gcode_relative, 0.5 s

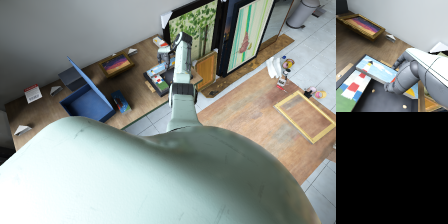R 628 468 56, -20 0 -98, 33 94 -7, 31, tips 19 21 149, 19 88 150, 8 54 76, -13 52 67. Base. Camera 81 37 799, 35 25 -90, 58 -81 0

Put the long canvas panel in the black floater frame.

G91 G1 X-0.1 Y0.4 Z-7.0 A0.0 B0.0 C0.0 S15.5
